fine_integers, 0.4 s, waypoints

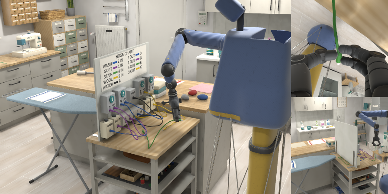R 473 -78 192, -14 -7 -99, 47 -88 0, 3, tips 0 -16 158, 15 6 161, -15 13 161. Base. Camera -516 1993 1134, 49 -81 -32, -86 -51 -2
47310,-7780,19212,30016,7506,-2429,328,0,-1593,15825,1517,627,16074,-1517,1342,16051,0,0,0

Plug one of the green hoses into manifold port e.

47388,-6414,34316,30280,6451,-2613,0,0,-680,15300,1517,-119,15635,-1517,468,15625,1,1,1
